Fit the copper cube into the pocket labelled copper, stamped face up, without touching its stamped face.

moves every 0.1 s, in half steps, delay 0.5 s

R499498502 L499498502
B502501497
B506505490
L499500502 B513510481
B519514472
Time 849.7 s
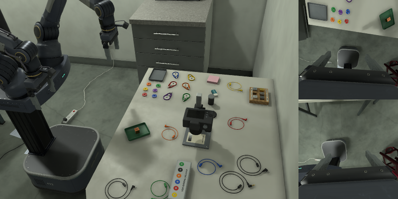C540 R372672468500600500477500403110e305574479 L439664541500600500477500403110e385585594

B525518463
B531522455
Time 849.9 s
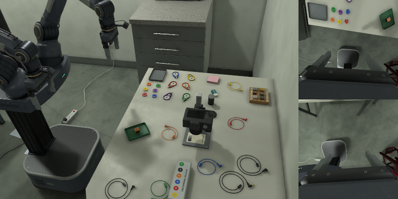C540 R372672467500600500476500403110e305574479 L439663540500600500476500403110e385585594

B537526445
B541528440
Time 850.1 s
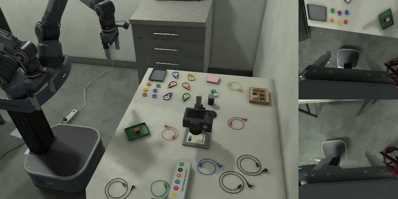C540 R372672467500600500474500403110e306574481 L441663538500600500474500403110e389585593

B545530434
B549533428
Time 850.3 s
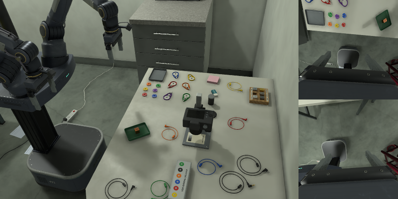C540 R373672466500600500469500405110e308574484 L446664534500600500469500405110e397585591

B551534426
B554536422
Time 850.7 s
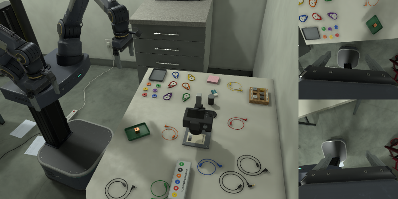C540 R375672463500600500452500412110e314574492 L459664516500600500452500412110e422585581

B554536422
B552535425
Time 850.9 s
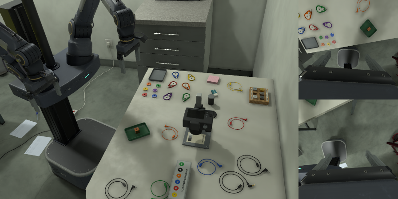C540 R377672461500600500442500419110e319574497 L466663504500600500442500419110e436585573

B551534426
B546531433
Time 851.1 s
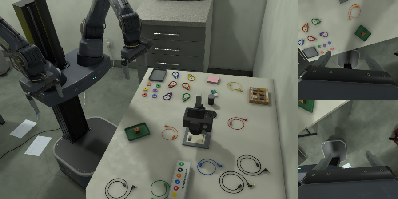C540 R378672459500600500433500426110e325574501 L472664490500600500433500426110e450585563

B543529437
B539526442
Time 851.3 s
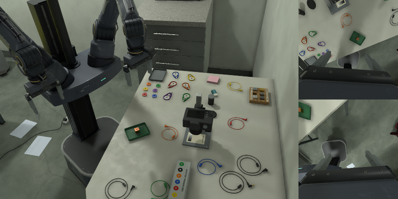C540 R379672456500600500424500435110e332574505 L476664476500600500424500435110e463585551

B533523452
B527520460
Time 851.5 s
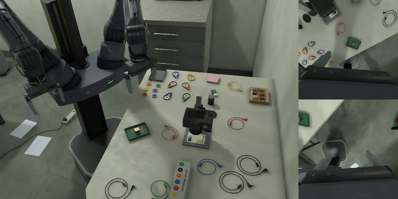C540 R380672454500600500417500444110e338574508 L478664463500600500417500444110e474585538

B522516467
B516511476
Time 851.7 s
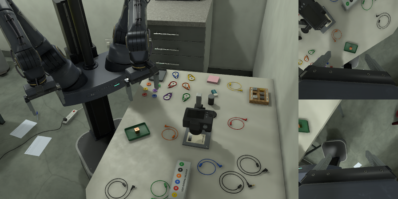C540 R379672451500600500411500455110e343574510 L478664448500600500411500455110e482585526

B509506486
hold
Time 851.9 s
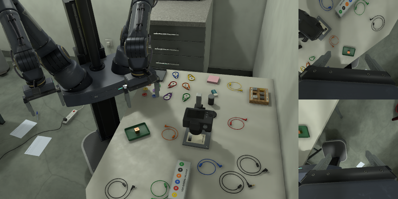C540 R379672450500600500408500461110e348574511 L478664439500600500408500461110e487585517

hold
hold
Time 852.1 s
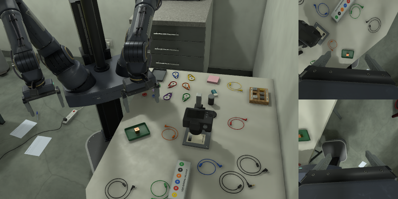C540 R379672449500600500407500464110e351574511 L477664435500600500407500464110e491585510

hold
hold
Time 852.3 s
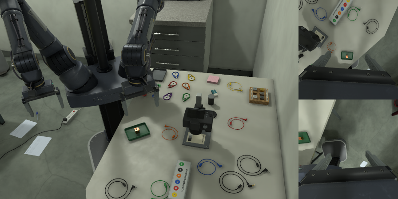C540 R379672448500600500406500467110e352574511 L477664432500600500406500467110e492585507

hold
hold
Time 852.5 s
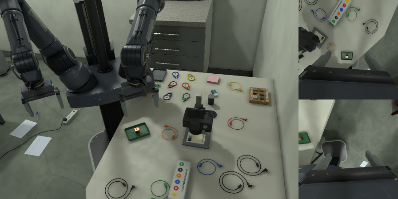C540 R378672449500600500406500467110e352574511 L476663432500600500406500467110e492585507

L494516518500500500482
L487536535500500500464
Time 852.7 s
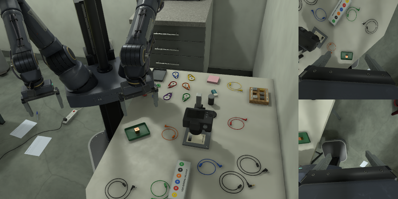C540 R379672449500600500406500467110e352574511 L476664432500600500406500467110e492585506

L481552551
L479562561500500500460
L476572569500500500463
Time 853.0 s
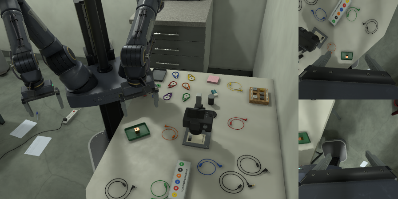C540 R379672449500600500406500467110e352574511 L476664432500600500406500467110e492585506

L473574569500500500460
L474580572
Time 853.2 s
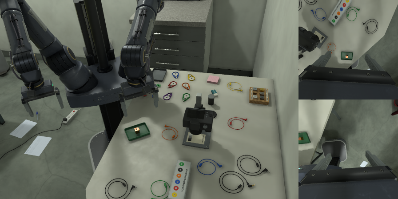C540 R379672449500600500406500467110e352574511 L475668435500600500406500467107e492584508

L474582568
L476586561499498502500
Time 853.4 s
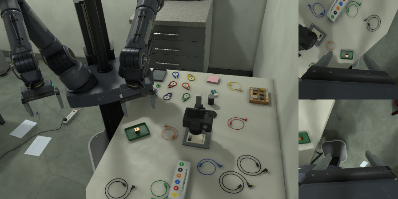C540 R379672449500600500406500467110e352574511 L473673440500600500406500467086e492583510

L481588555
L486580541
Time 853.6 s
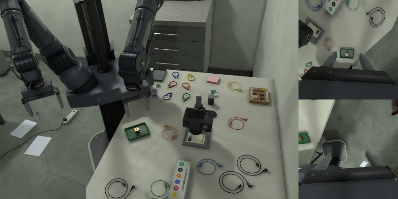C540 R379672449500600500406500467110e352574511 L469683449500600500406500467050e491582511

L492566526
L495550514
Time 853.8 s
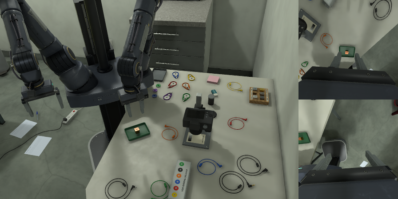C540 R379672449500600500406500467110e352574511 L466693457500600500406500467038e490582510

L499534509
L499516504
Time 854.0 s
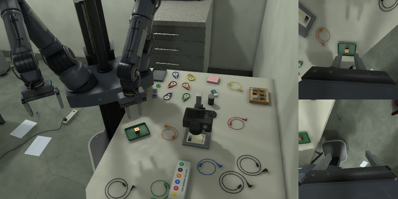C540 R379672449500600500406500467110e352574511 L465700461500600500406500466038e487584507

hold
hold
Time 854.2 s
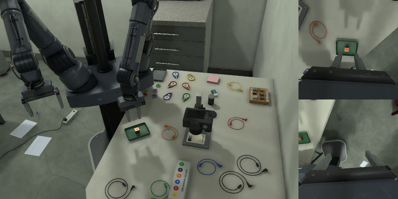C540 R379672449500600500406500467110e352574511 L463710465500600500406500466038e485586503

L502500501
hold
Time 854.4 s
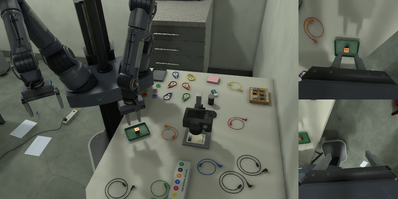C540 R379672449500600500406500467110e352574511 L463714466500600500406500466038e483588500

hold
hold
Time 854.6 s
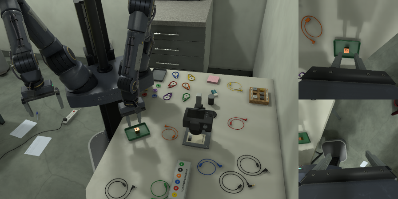C540 R379672449500600500406500467110e352574511 L463715466500600500406500466038e483589500

hold
hold
L500498503
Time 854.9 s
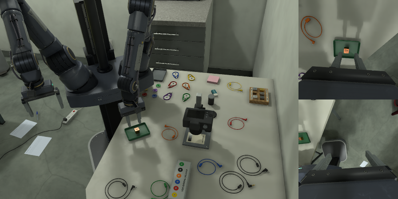C540 R379672449500600500406500467110e352574511 L463715466500600500406500466038e483589500

hold
L500498503
L500498503
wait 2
L504508505
L505520506500498500500
L507532507
L507536507500498500500
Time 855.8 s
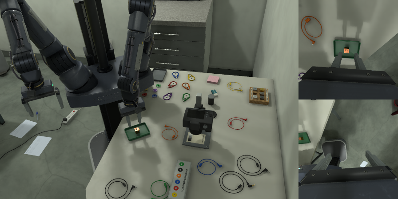C540 R379672449500600500406500467110e352574511 L463715466500600500406500466038e483589500

L505534506500498500500
L502526504500498500500
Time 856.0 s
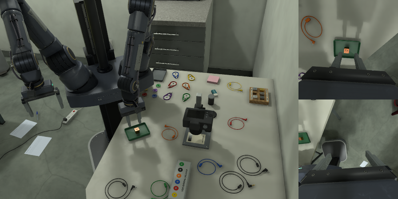C540 R379672449500600500406500467110e352574511 L463717467500600500406500466038e483589500

L500520503
L499516502
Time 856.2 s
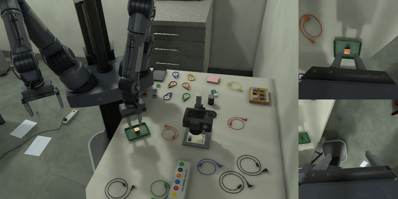C540 R379672449500600500406500467110e352574511 L464719467500600500406500465038e482591497

hold
hold
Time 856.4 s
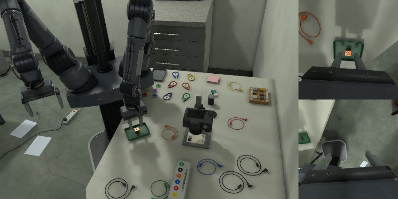C540 R379672449500600500406500467110e352574511 L464723467500600500407500464038e481593495

L500498503500500500461
hold
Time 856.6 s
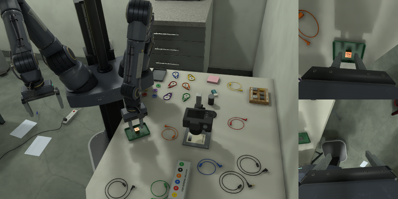C540 R379672449500600500406500467110e352574511 L464726468500600501407500464038e480595493

L502500501
hold
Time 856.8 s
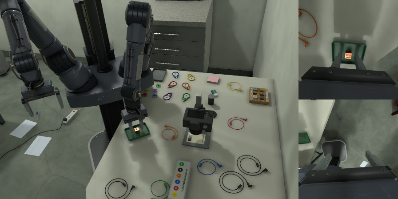C540 R379672449500600500406500467110e352574511 L464727467500600500407500464038e480596492

hold
hold
hold
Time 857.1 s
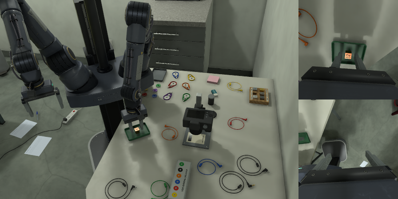C540 R379672449500600500406500467110e352574511 L464727468500600501407500464038e480596492

hold
L502484504498496499500
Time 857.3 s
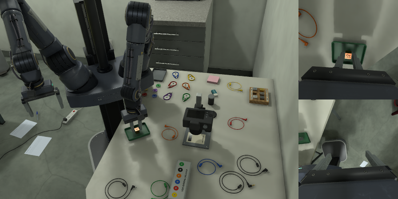C540 R379672449500600500406500467110e352574511 L464727467500600501407500464019e480596492

L504466505498492499500
L511446508500488500500
L526436516500486500500
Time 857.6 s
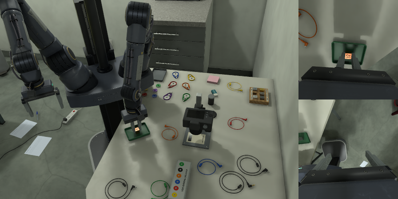C540 R379672449500600500406500467110e352574511 L464727467500600501407500464019e480596492

L550434530500484500500
L570442542500484500500
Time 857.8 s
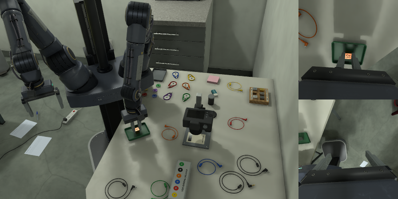C540 R379672448500600500406500467110e352574511 L464725468500600500408500462019e479595493

L585458550500486500500
L594476554502486501500
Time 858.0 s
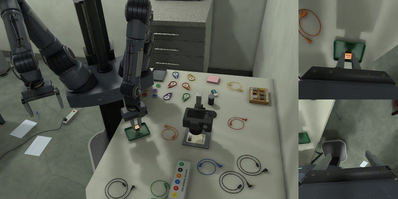C540 R379672449500600500406500467110e352574511 L465720468500600500409500459019e481591497

L596490555502486501500
L597496557500484500500
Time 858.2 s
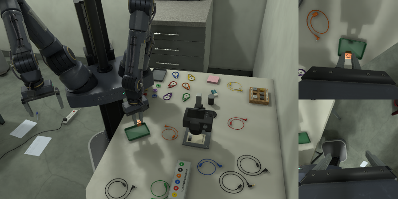C540 R379672449500600500406500467110e352574511 L472711472500600500412500452019e486585505

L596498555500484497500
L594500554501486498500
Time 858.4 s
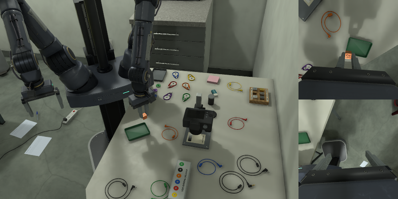C540 R379672449500600500406500467110e352574511 L479708476500600500414500448019e492581513

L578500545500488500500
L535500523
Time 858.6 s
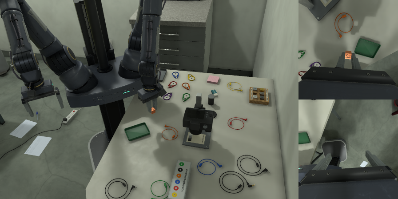C540 R379672449500600500406500467110e352574511 L490707482499600500417499444019e498580519

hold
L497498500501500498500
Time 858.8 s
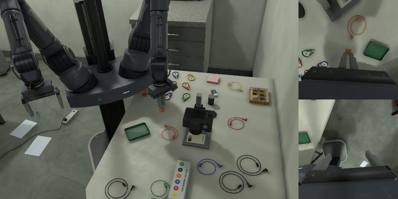C540 R379672449500600500406500467110e352574511 L503707490500600500422500438000e503579525

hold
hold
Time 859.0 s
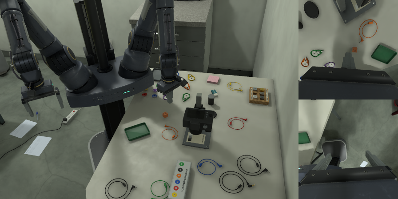C540 R379672449500600500406500467110e352574511 L509707494499600500424499435000e507579530

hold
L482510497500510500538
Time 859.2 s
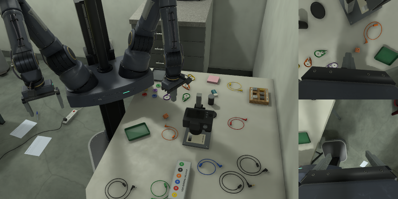C540 R379672449500600500406500467110e352574511 L510707495499600500424499435000e507579531

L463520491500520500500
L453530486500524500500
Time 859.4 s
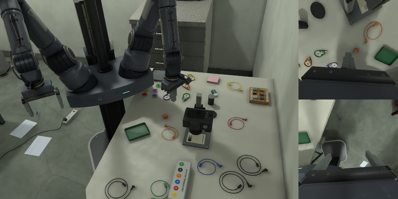C540 R379672449500600500406500467110e352574511 L510707495500600500424500435000e507579530

L455534488498526499500
L466530493498522499500
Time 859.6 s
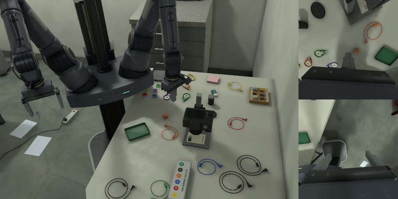C540 R379672449500600500406500467110e352574511 L510707494500600500424500435000e507579530

L481524499499514502500
L493514500499506502500
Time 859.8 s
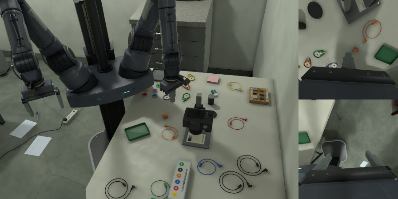C540 R379672449500600500406500467110e352574511 L506709493500600500420500441000e506580526

L499504502500502500500
hold
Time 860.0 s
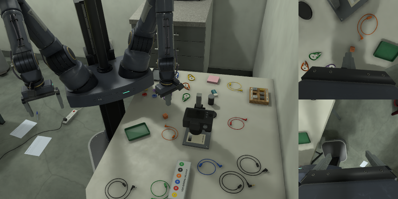C540 R379672449500600500406500467110e352574511 L500714491500600500413500451019e504582520

hold
hold
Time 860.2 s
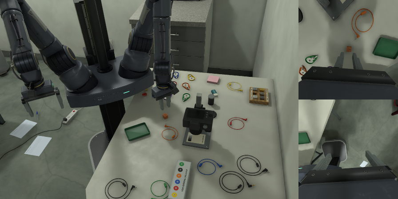C540 R379672449500600500406500467110e352574511 L499717491500600500411500454038e503583516

hold
hold
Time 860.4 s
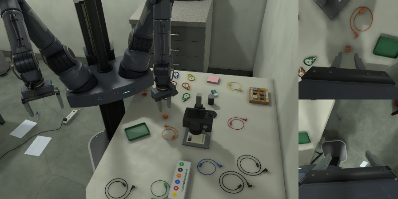C540 R379672449500600500406500467110e352574511 L499717491500600500411500455038e503584515

L501516498500496500500
L504536498500492500500
L504544498500492500500
L503540500
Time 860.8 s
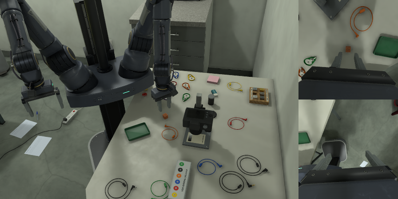C540 R379672449500600500406500467110e352574511 L499717491500600500411500455038e503584515

L499530502
L499520502498498499500
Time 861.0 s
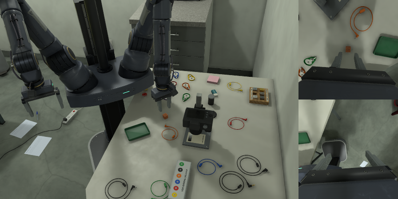C540 R379672449500600500406500467110e352574511 L499718491500600500411500454038e503585513

hold
hold
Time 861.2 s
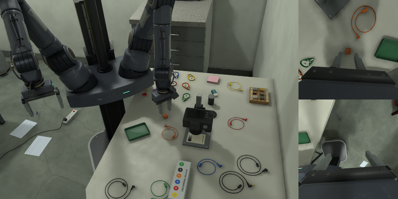C540 R379672448500600500406500467110e352574511 L500724490500600500413500451038e502588507

hold
L500500500500500500462
